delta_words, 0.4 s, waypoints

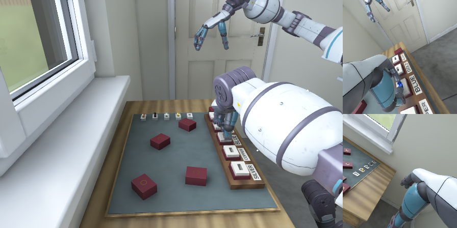R 200 187 1143, 0 100 0, -100 0 -5, 119, tips 21 -14 152, 30 130 154, 6 130 155. L 170 395 651, 3 100 6, 9 6 -99, 7, tips 24 -38 134, 27 -74 136, 9 -55 79. Base. Camera 452, -1 44 90, 100 1 0

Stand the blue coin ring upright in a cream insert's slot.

R right 0t500500500i500500500 L right 1 down 5 near 1 tipleft 2 close 7t501490496i502510494m500501501 B500500500
